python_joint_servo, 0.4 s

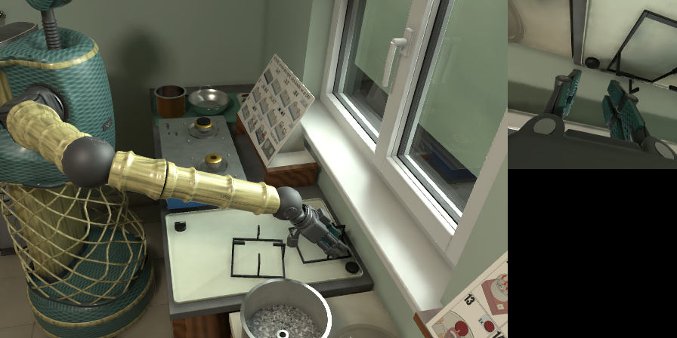R joints 109 39 51 75 -69 -25 3, 1043 -283 123, 63 31 -71, -42 91 2, 48. Torso joints 555. Base. Camera 983 -1243 1006, -16 81 -57, 97 23 5
arm.servo_j([1.911, 0.682, 0.894, 1.310, -1.203, -0.443, 0.055])
arm.gripper.move(0.048)
torso.move(0.555)
base.move(0.000, 0.000, 0.000)

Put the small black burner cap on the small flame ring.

arm.servo_j([1.765, 0.604, 0.991, 1.126, -1.144, -0.436, -0.085])
